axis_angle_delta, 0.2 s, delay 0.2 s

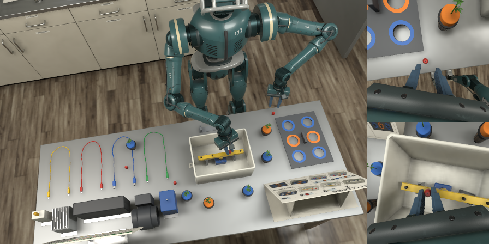R 553 -58 132, 31 13 -94, 38 -92 0, 16. L 312 252 78, 29 -11 -95, -35 -94 1, 33. Base. Camera 1085 -251 1617, -44 -1 -90, 15 98 -8

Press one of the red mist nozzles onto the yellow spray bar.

right position: 0.0 0.0 -2.0; rotation: 0.21 -0.85 0.48 0.1; gripper: 0.0
left position: 0.0 0.0 0.0
